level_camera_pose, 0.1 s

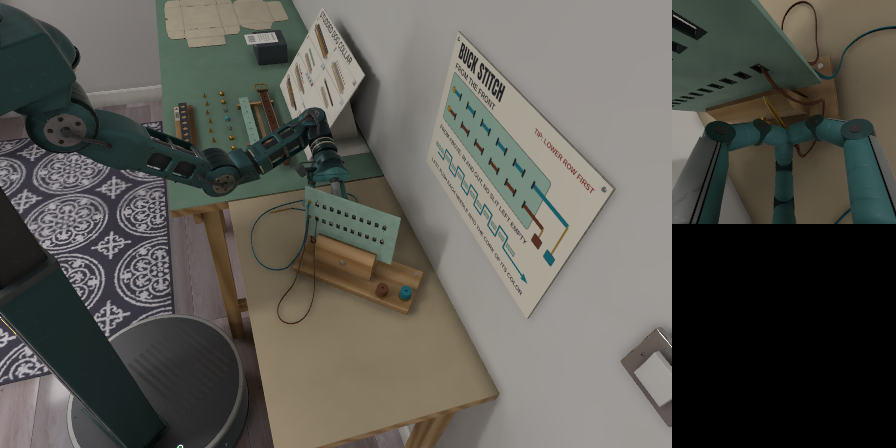R 23 797 737, 10 74 -67, -33 66 68, 0, tips 0 -4 137, 10 6 137, -7 4 137. Base. Camera 889, 3 74 67, 100 -4 0
R506699434510574433467566568000t500500500i500500500m500500500 B500500500

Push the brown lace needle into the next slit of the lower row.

R506698433511572432468568567004t500515488i483490485m519489483
